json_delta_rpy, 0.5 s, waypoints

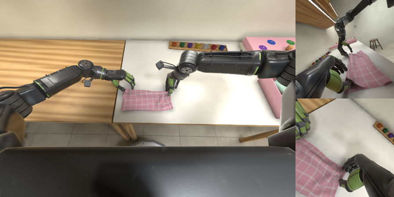R 419 -112 29, -43 10 -90, 90 4 -43, 29, tips 15 25 124, 21 68 126, 4 68 125, -12 69 122, -27 70 110. L 434 102 30, -24 -50 -83, -21 87 -45, 28, tips 15 -25 124, 21 -68 125, 4 -69 125, -13 -69 122, -28 -71 109. Base. Head 0 62. Camera 88 0 568, 47 0 -88, 0 -100 0

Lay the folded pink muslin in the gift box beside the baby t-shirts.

{"right": {"position": {"x": 3.7, "y": 0.0, "z": 11.9}, "rotation": {"roll": 0.2, "pitch": -0.2, "yaw": 0.2}, "thumb": {"thumb_x": 0.2, "thumb_y": 0.4, "thumb_z": -0.1}, "index": {"index_x": 0.0, "index_y": 0.1, "index_z": 0.0}, "middle": {"middle_x": 0.1, "middle_y": 0.0, "middle_z": 0.0}, "ring": {"ring_x": 0.1, "ring_y": 0.2, "ring_z": 0.0}, "little": {"little_x": 0.0, "little_y": 0.1, "little_z": 0.0}}, "left": {"position": {"x": 11.7, "y": 19.4, "z": 1.6}, "rotation": {"roll": 0.2, "pitch": 0.0, "yaw": 0.0}, "grip": 0.30, "thumb": {"thumb_x": 0.0, "thumb_y": -0.1, "thumb_z": 0.0}, "index": {"index_x": 0.0, "index_y": -0.1, "index_z": 0.0}, "middle": {"middle_x": -0.8, "middle_y": 0.7, "middle_z": 0.4}, "ring": {"ring_x": 0.3, "ring_y": 0.3, "ring_z": -0.1}, "little": {"little_x": 0.1, "little_y": -0.2, "little_z": -0.3}}, "base": {"forward": 0.0, "left": 0.1, "turn_left": 0.0}}
